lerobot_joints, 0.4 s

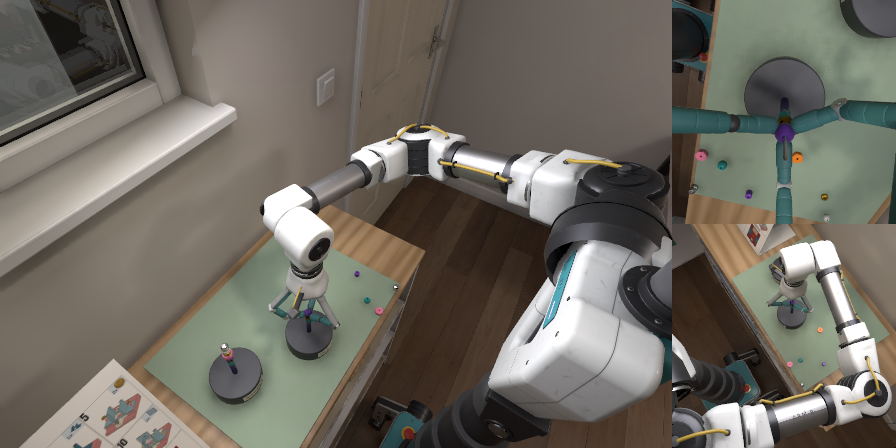R joints 70 20 -83 100 -108 93 -92, 414 47 976, 0 0 -100, 99 -17 0, 14, tips 0 -13 167, 12 7 167, -12 7 167. Torso joints 489. Camera 155 366 1763, 35 -56 -75, -82 -57 4
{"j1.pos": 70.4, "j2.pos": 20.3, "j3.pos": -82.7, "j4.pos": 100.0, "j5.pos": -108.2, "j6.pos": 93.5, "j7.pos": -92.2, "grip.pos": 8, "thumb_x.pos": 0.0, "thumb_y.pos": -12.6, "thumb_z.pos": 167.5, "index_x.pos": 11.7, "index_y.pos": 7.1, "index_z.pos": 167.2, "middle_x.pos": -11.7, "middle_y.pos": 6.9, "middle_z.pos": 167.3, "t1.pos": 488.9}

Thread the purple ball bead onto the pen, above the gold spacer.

{"j1.pos": 69.9, "j2.pos": 20.3, "j3.pos": -83.1, "j4.pos": 99.6, "j5.pos": -108.7, "j6.pos": 92.9, "j7.pos": -92.4, "grip.pos": 10, "thumb_x.pos": 0.0, "thumb_y.pos": -14.7, "thumb_z.pos": 167.2, "index_x.pos": 12.8, "index_y.pos": 8.2, "index_z.pos": 167.3, "middle_x.pos": -13.0, "middle_y.pos": 7.9, "middle_z.pos": 167.5, "t1.pos": 489.0}
